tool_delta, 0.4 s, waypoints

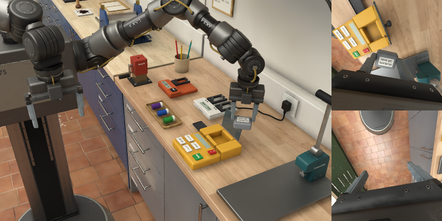R -284 529 777, 0 100 0, 90 0 44, 110. L 267 688 1011, 0 100 -1, 98 0 -19, 59. Camera 868, 0 55 84, 100 0 0

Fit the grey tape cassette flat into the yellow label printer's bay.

R500500500500500500500 L539448501501500550486
